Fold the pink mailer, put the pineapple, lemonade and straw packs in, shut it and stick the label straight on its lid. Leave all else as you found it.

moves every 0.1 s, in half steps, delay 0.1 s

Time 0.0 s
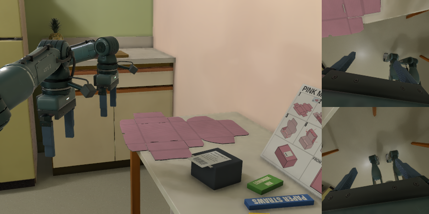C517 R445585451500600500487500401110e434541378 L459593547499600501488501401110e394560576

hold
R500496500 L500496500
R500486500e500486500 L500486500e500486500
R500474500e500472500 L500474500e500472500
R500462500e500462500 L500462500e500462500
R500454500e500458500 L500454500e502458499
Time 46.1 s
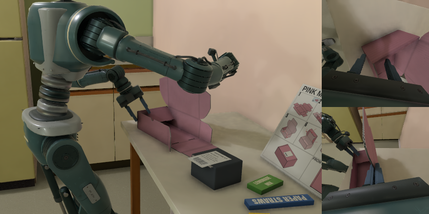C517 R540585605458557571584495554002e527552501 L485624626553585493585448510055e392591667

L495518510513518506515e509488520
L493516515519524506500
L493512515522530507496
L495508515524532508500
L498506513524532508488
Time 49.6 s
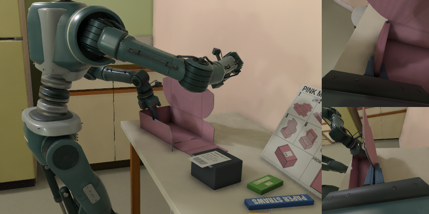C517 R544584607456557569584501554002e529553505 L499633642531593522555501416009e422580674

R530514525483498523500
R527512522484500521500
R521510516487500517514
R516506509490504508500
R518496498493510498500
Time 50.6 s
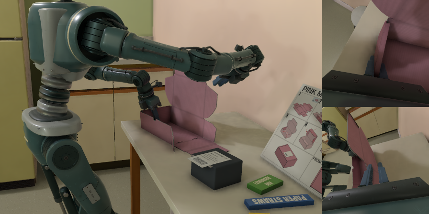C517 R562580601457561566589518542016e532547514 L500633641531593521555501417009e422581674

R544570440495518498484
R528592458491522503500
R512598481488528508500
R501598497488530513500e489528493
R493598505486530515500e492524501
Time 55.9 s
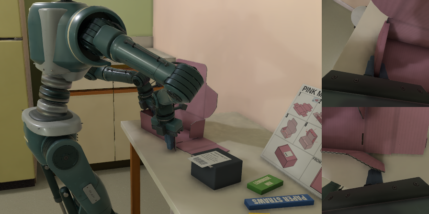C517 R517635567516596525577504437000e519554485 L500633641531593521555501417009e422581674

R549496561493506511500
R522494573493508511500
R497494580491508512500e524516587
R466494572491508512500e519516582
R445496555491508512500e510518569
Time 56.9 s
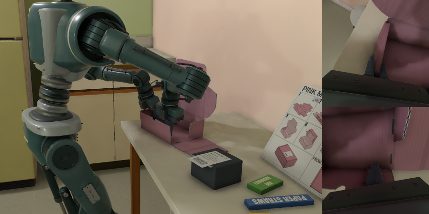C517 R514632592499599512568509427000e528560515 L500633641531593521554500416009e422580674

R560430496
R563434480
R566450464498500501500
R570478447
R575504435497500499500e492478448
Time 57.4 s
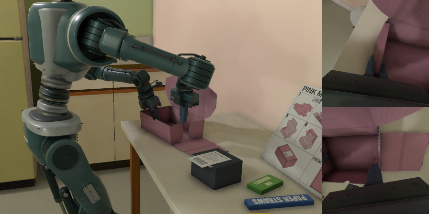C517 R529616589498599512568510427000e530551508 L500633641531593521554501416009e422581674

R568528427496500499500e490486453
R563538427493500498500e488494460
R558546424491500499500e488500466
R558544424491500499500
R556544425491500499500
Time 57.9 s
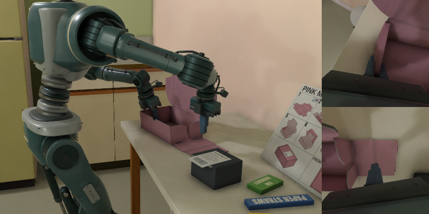C517 R547622569499600507568506427000e527548496 L500633641531593521554501416009e422580674

R555544427491500499500
R543544442493500498500
R531544461495500498500
R515542482
R502536499
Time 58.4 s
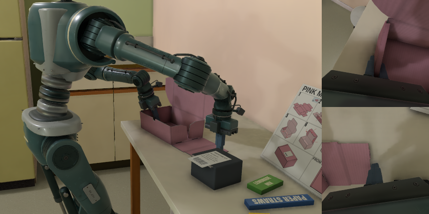C517 R559634552500600500568500427000e525550492 L500633641531593521554501416009e422580674

R499522504
hold
hold
R491510518
R485506529
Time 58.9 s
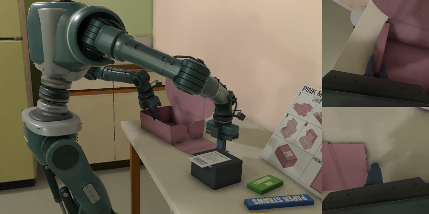C517 R559637551501600499568499427000e524551493 L500633641531593521554501416009e422580674

R480506535
R484504527
R490504519508500493500
R490500519515500484500
R491496518522500477500e487486464
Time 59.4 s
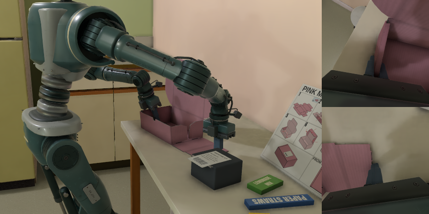C517 R557637554506600501567497426000e525552494 L500633641531593521554501416009e422580674

R491490518525500474500e483486459
R489482517527504475500
R487478517530510483500
R487480517533518497500
R486484515531522510500
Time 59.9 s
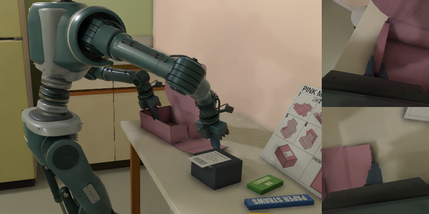C517 R557633555528594520561499421000e520549483 L499633642531593521554501416009e422580674

R489488517529518517500
R490490520531514521500
R490490527530506525500
R489492536529498528500
R483500542524492532500
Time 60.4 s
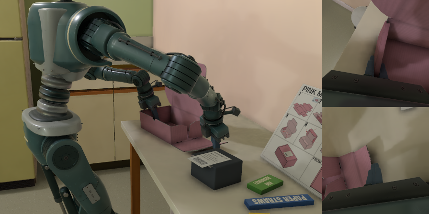C517 R556630558517590541548529417000e516547477 L499633642531593522555501417009e422580674

R473508550517490536500
R464514560510486539500
R470512553504486535500
R463506556503488531500
R466494554503496520514
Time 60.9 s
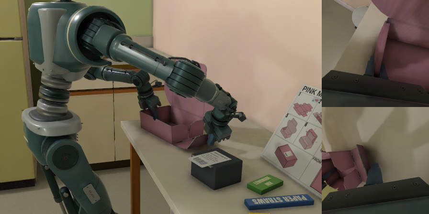C517 R550631569485585550543551426000e520551484 L499633642531593522555501417009e422580674

R479464542508502499500
R480450539514506485530e497476480
R475450549518510479500e495478479
R478456550517512477527e496480482
R477466549512512481500e501492496
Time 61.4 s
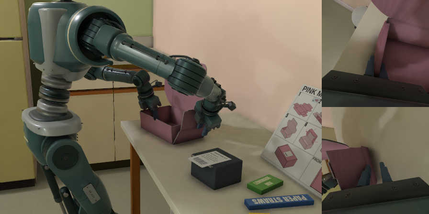C517 R544621580494581559544555429031e520550485 L499633642531593522556501417009e422580674

R476478545508508487500e505500509
R476490540501504491500
R482498532
R489500523499502498500
R492502513
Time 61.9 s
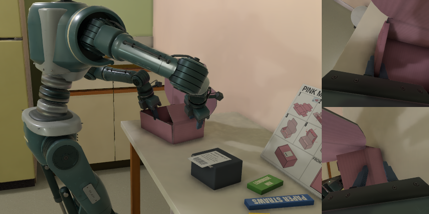C517 R539617590505579561546553428043e522550487 L500633642531593521556500417009e421580674

hold
R494504506501498502500
hold
R496504506
hold
R494504508
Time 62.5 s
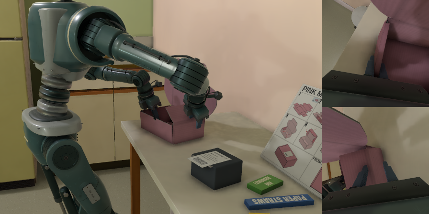C517 R539617590506579561546553428044e522550487 L499633642531593522556501417009e422580674

R494506513499498503494
R495506515
R496506514500498500497
R496508512
R498510511498498501496
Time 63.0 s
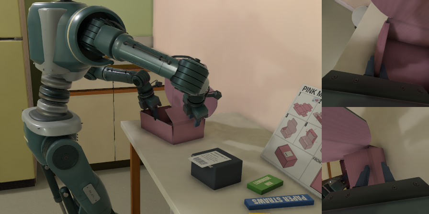C517 R538617592505579562546553429034e523551489 L499633642531593522556501417009e422580674

R498510513
R500512513
R498512513498498501500
R498512513498498501496
R500512511497498499500
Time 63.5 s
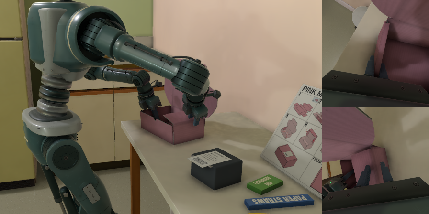C517 R538617595504579561548553429026e523551491 L499633642531593522556501417009e422580674

R501512510495500498500
R501516508487500492500
R499518504478500487500
R501522502472500482500
R501528502468500482500
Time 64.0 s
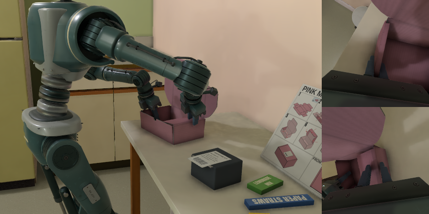C517 R538618597510584553552541425026e525553495 L499633642531593522556501417009e422580674

R503536501465500480500
R504546501463502479500
R504556499464502481500
R506566498467502484500
R506584500475502490500
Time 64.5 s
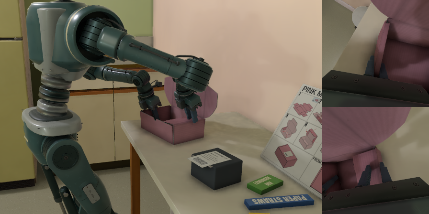C517 R538617597527591531556511418025e529553506 L499633642531593522556501417009e422580674

R506506504501500502500 L505506502498500501500
hold
hold
hold
hold
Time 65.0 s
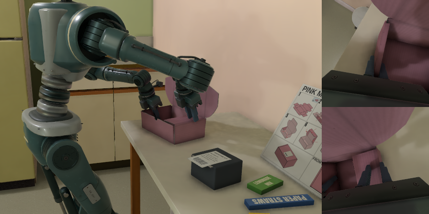C517 R538616598528591530557510418026e529554508 L500633643531593522556501417009e422581674

R503508490503500508504
R508504487509500514508
R510500481512500515500
R512496481514500514500
R512498481514500516500
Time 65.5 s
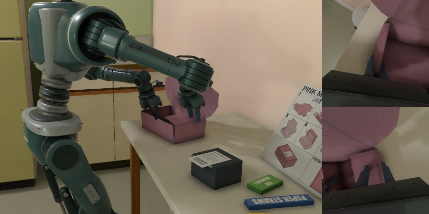C517 R540615596520590538556521420034e528553503 L500633643531593522556501417009e422580674

R512502479516500515506
R512504481518500515500
R512504481518500515504
R511502483515500514500e490488472
R511502488514500510500
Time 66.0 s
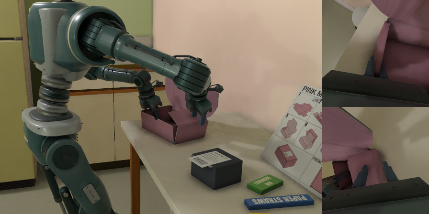C517 R543615591508585552551541425044e524551492 L500633643531593522556501417009e422580674

R506502494
R503502497
hold
hold
R493504511503502501492
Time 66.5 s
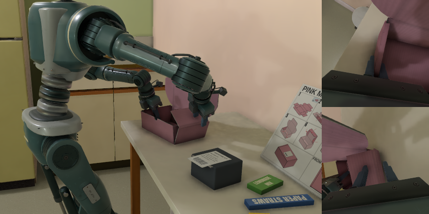C517 R544615589506582556550547427044e523549489 L500633643531593522556501417009e422580674

R487506522505502502490
R486508526
R487508524503500501496
R490510519
R490512514497500499496
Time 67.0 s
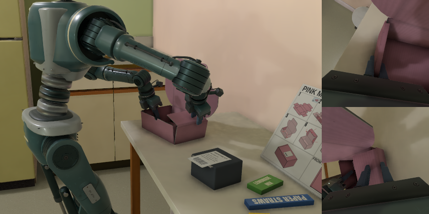C517 R541616595505580559549550428030e524552492 L500633643531593522556501417009e422580674

R491514512495500498500
R493518509492500494500
R497520503483500489500
R498520501475500483500
R500518500475500483500
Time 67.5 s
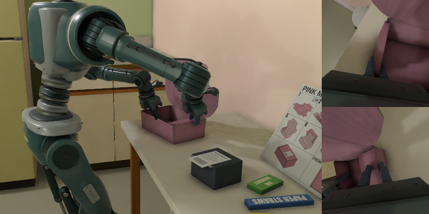C517 R539619597510585552551540424026e525554496 L500633643531593522556501417009e422580674

R500516500478500487500
R502514499487500492500
R501512497
hold
hold
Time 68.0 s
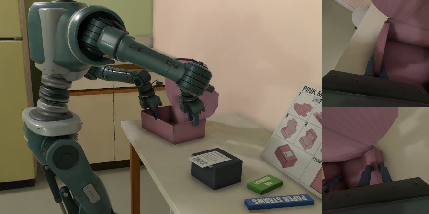C517 R539620598517589542554527420026e527555502 L500633643531593522556501417009e422580674

hold
hold
hold
hold
hold
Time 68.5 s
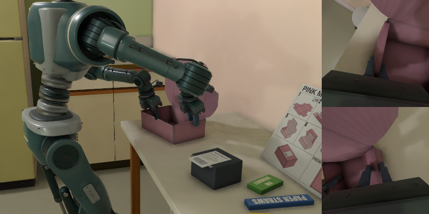C517 R539620597517589542554527420026e527555502 L500633643531593522556501417009e422580674

hold
R501508497497500499500
R501512497492500494500
R502518499484500491500
R502524499478500487500e510502541
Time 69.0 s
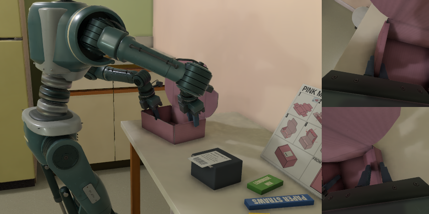C517 R539621598520590539555523420026e527555503 L500633643531593522556501417009e422580674

R502526499475500483500
R504528499478502487500
R504530499484502491500
R504536499489500493500
R504538499
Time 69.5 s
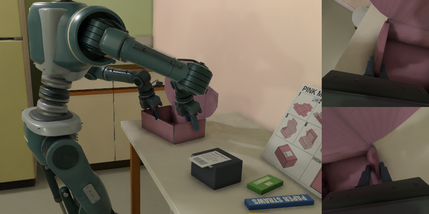C517 R539627598530593523556502417026e529557513 L500633643531593522556501417009e422580674

R506532498497500499500
R505526496499500498474
R508518493
R509514490
hold
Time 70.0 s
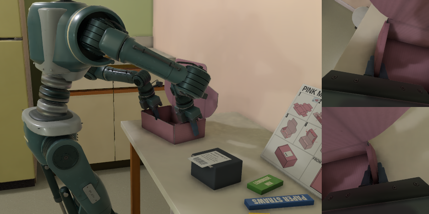C517 R541632597532592522556500417010e528560514 L500633643530593522557501418009e422580674

hold
R509516495 L495512504
R513520489499498503505 L491520512498502501510
R515524488 L490526514498500501506
R514522491501500502500 L491532516498500501500
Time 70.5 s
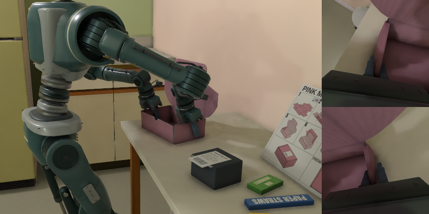C517 R541633596531593521556500417014e528560514 L500634643530593522557501418017e422580674

R510516492 L493522511
R509518490 L492524513
R509522490 L492528513
R509524490 L492532513
R509528490 L492536513
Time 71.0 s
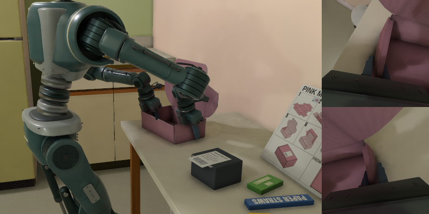C517 R542635596531593521556500417014e527560514 L500635643531593521556500417016e421581674

R509530490 L492540513
R509530490
hold
L493538515
hold
R509526490501500497522 L493536515504500499521
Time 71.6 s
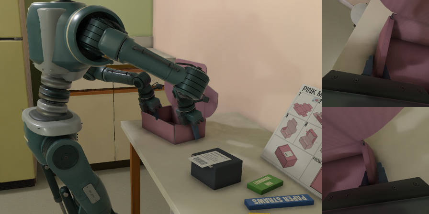C517 R541635596530593521556500417014e527561514 L500636643530593520556500417016e421581674

R508518493 L494528513
R507506495 L495516510
R506496498 L498506505
R503482501 L499494503502500495500
R498458501e507478491 L499480498
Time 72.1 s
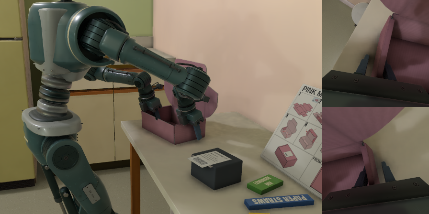C517 R542635596530593520556500417036e527561514 L499635643528594520557501418037e422581674

R494434500e511466490 L499460492
R492414494e512460485 L495432491
R490402491500500500538e511456483 L491412493
R494408472498496501500 L489402493500502500500
R500424453496492501500 L488402496499504498500
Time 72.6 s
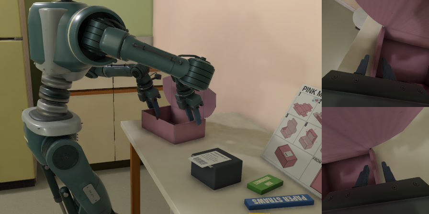C517 R540616595531593521556500417040e530552510 L498621642530593521557500418037e423578676

R511460424494488502500 L487428507501516496500e493468528
R519492404494484502500 L487460517501528491500e468468537
R521508393493482505500 L487480524503534490500
R521508393493482505500 L489484523502536489500
R523506392492482503500 L489484523500536489500
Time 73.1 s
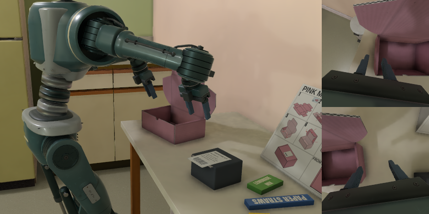C517 R542606574526594520566498425074e525542489 L495605644539591515541498409037e418570684

R521508393492482503500 L490486525500536489500
R521508393493480505500 L492486524500534489500
R523508392493480505500 L491488522500534489500
R523506392492482503500 L493486522500536489500
R521506393492482503500 L495486523500536489500
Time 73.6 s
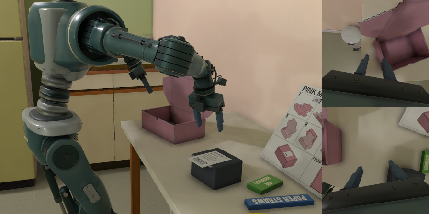C517 R548607544519596519578497438074e510534467 L492600651550586501508496400037e403562692

R523506392492482503500 L500486523501534491500
R523508392491480503500 L504486522500534489500
R523508392491480505500 L505484521502536489500
R523506392493480505500 L507486521502536489500
R522506390492482503500 L510486522500536489500
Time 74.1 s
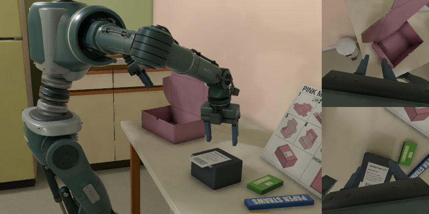C517 R553609514513598515588496452074e497527458 L492596656555581483474498403037e392555695

R521506391492482503500e478494487 L512486521500534489500
R522506390492480503500e481500490 L516484520502534489500
R523506392492480503500 L517484519502536489500
R523508392492480503500 L519486519502536489500
R523506392493480505500 L519486519502536489500
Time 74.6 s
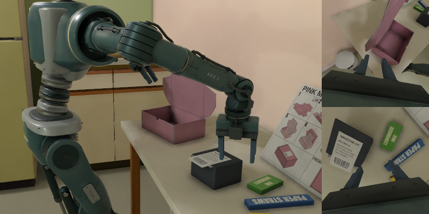C517 R559610484508599511595496469074e491525455 L496592662555576465444502417037e392552696

R522506390491482503500 L517486519503536490500
R523506392491482503500 L517486519501534491500
R523506392492480503500 L514488516501530491500
R522506395492482503500 L511490513501524491500
R518506409494484502500 L506494506501514496500
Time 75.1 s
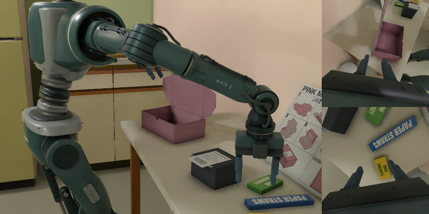C517 R565612455502600505599498486074e495527457 L500588667548572449421509439037e399554695

R516504426494486502500 L503498503
R511502458
R504500486
hold
hold
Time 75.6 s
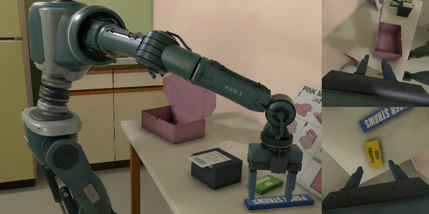C517 R567612439500600502600500496074e501530461 L501588668546571446418510444037e401555695

hold
hold
R499500498
L500502500e497492503
Le497492503
hold
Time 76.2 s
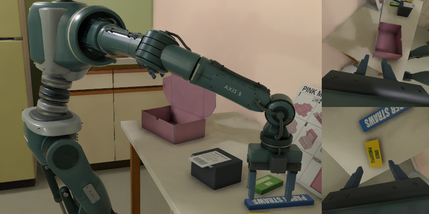C517 R567612439501600502600499495074e501530460 L501588668546571446418510444037e401554695

hold
R499520503
R498544507500502500500
R498566511501504502500 L500500500
R500576511501504502500
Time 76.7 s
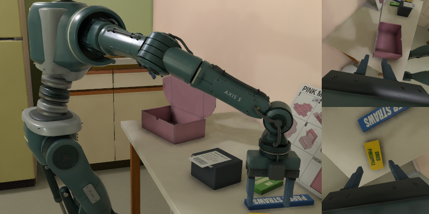C517 R567619440501600502600499494074e502532461 L501588668546571446418510444037e401554695

R498570507500504500500
R498556505500502500497
R499544503
R501536502
R500522500500500500497
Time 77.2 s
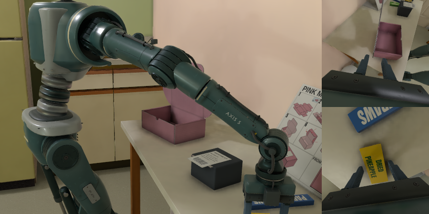C517 R567634441500600502600500492071e509541468 L501588668546571446418510444037e401554695

hold
R499502498499500498497
hold
R500500500500500500497
hold
